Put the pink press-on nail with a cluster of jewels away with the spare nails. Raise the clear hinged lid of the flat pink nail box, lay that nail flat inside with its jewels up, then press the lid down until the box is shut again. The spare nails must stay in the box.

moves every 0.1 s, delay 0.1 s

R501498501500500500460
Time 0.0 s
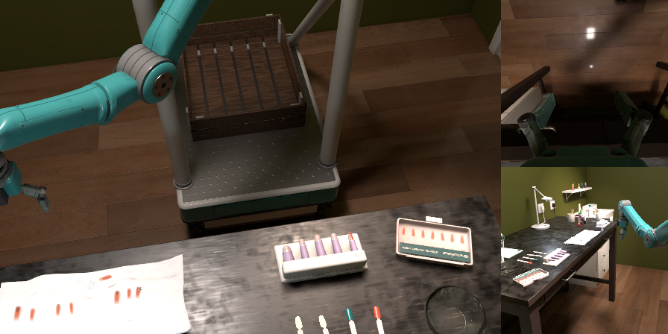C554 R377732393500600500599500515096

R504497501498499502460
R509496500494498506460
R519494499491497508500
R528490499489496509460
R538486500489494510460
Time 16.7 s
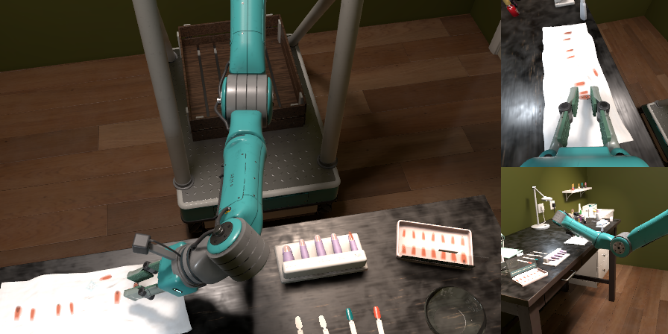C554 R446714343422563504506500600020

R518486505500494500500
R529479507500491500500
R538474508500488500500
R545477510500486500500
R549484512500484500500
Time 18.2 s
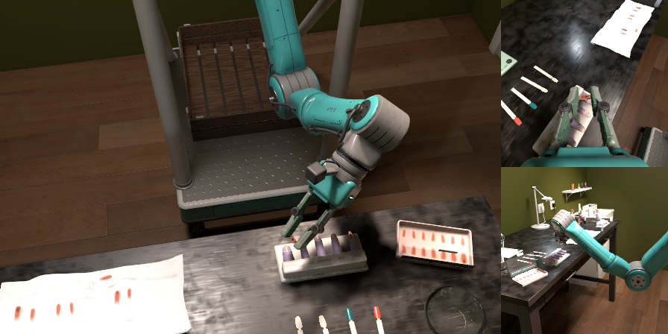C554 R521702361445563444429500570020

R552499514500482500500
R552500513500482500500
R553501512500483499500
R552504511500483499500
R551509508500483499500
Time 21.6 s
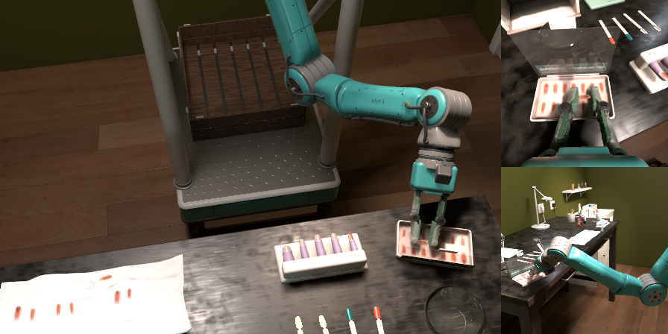C554 R575719367485563424402500519020

R499499501
hold
hold
R500496501
R500492501
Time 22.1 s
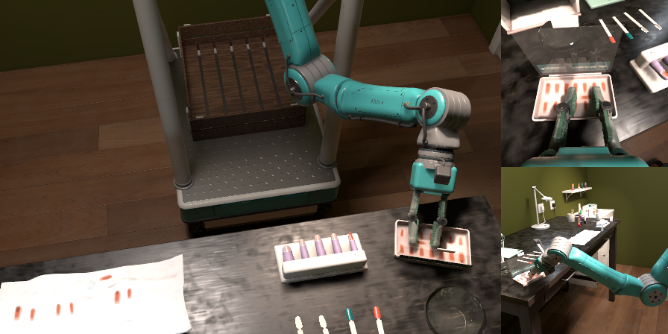C554 R575719367485563424402500519027

R499484500
R499480500
R499486501
hold
hold
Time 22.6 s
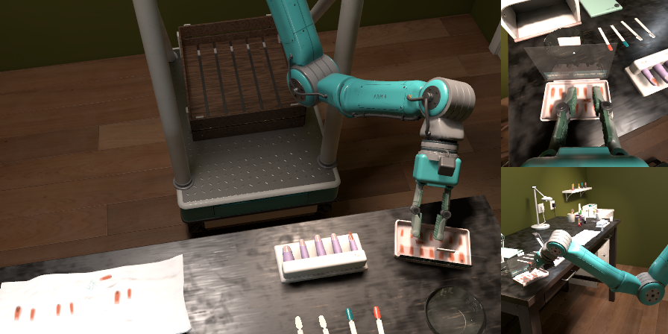C554 R575713367485563424402500519027

hold
hold
R500498501
hold
hold
R500499501
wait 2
R500490498504500500517
R502481495509500499500
R503473492513500497500
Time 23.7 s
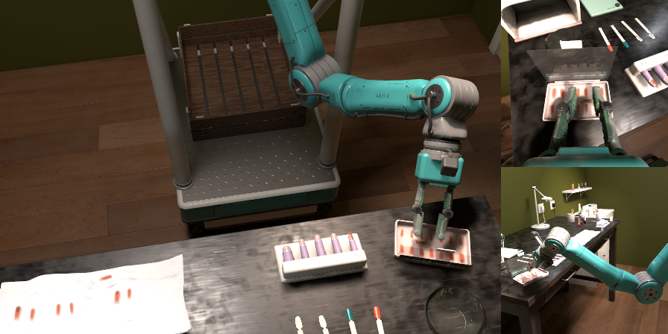C554 R576709365486568428402500519028

R503470491516500497500
R504467489517500497500
R503467485517500497500
R499473477513500497500
R495483469509500498500
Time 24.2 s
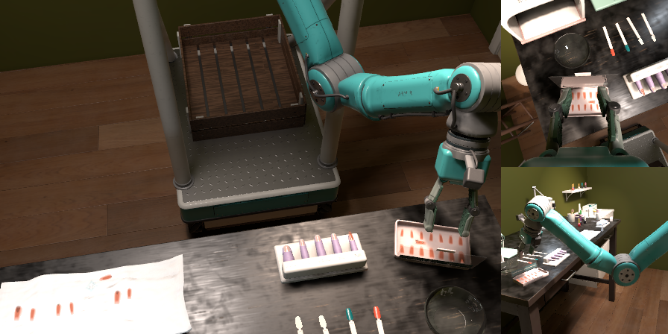C554 R578693357490586450402500519044

R494495467
R494505470
R496516481
R498521494
R502511511
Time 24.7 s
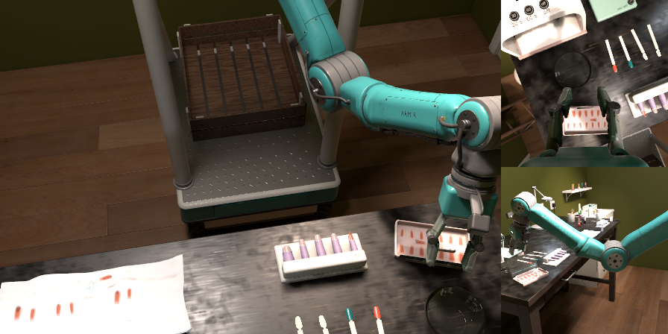C554 R575698344490588454402499519044

R504499524
R505495528
R504499527
R504502526
R504505525
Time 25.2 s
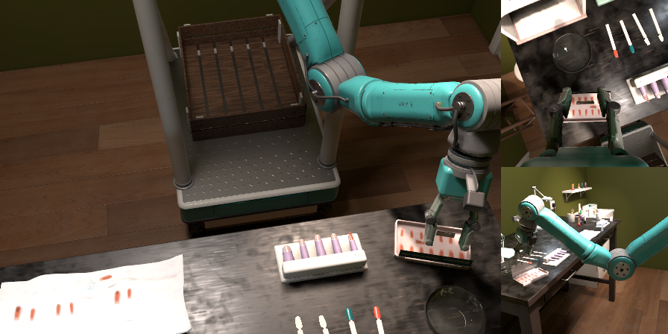C554 R578699357491588453402500519044

R503508522
R503511520
R503514519
R502516516
R501518513
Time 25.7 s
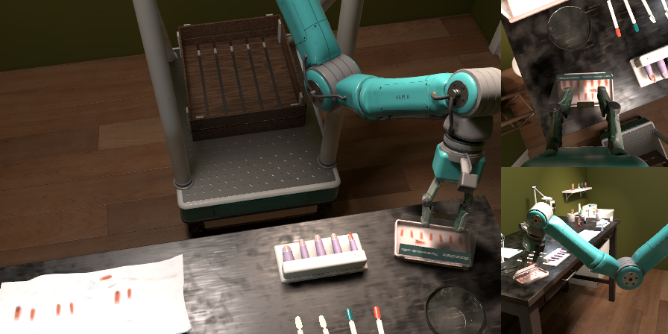C554 R580706368491588453402500519044

R501518511
R501516508
R500513505
R500509502
R500505501
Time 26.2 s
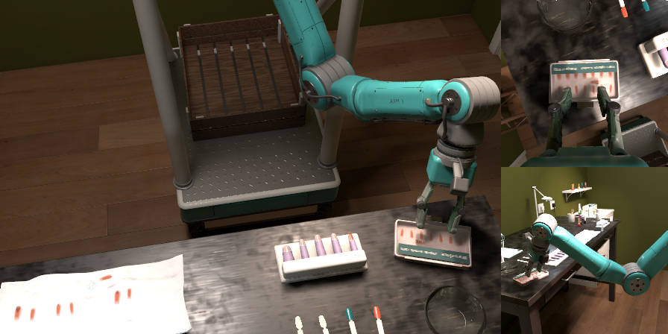C554 R581714371490588454402500519044

R499504501
R499503501
R499501501
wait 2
R499491501
R499481502500500500515
